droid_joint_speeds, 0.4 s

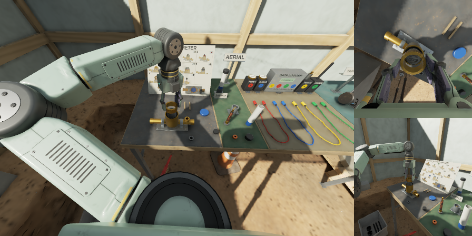R joints -70 112 74 116 64 95 -82, 626 47 153, 0 1 -100, 52 -85 0, 57. Torso joints 618. Camera 233 3 521, 65 3 -76, 4 -100 0

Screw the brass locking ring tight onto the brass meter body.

[0.00, -0.01, 0.01, 0.01, 0.01, -0.01, -0.01, 0.57, 0.000]
